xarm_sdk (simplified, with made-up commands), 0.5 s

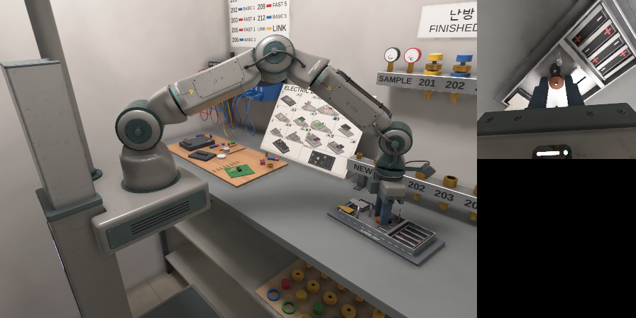R 492 -464 31, 0 0 -100, -72 -70 0, 27. Base. Camera -220 -750 511, 57 72 -40, 77 -64 -5
arm.set_servo_cartesian([492.3, -464.3, 31.3, 179.9, 0.2, -45.9])
arm.set_gripper_position(205)
base.move(0.0, 0.0, 0.0)

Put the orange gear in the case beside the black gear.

arm.set_servo_cartesian([491.7, -456.0, 72.1, 180.0, 0.2, -45.9])
base.move(-0.1, 0.0, 0.0)
